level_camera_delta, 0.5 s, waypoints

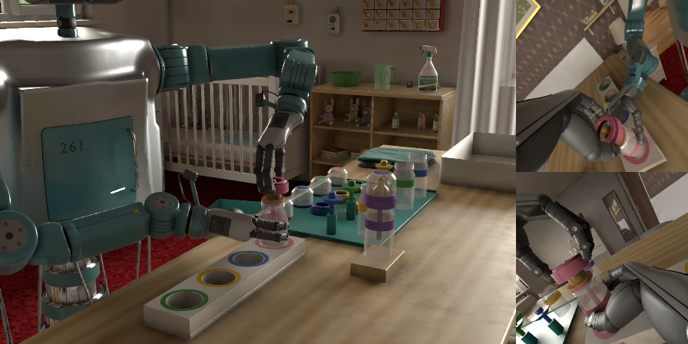R 24 417 1168, 75 26 61, 63 1 -78, 48, tips 15 15 124, 22 78 125, 5 79 125. L 24 329 1169, 0 100 0, 39 0 92, 51, tips 16 -12 124, 21 -78 125, 4 -78 126. Base. Camera 1291, 0 25 97, 100 1 0

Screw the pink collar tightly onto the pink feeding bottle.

R500500500499499500485t504545484i498469490m500482495 L500511501500500500486t501470494i499520496m500511498 B500500500
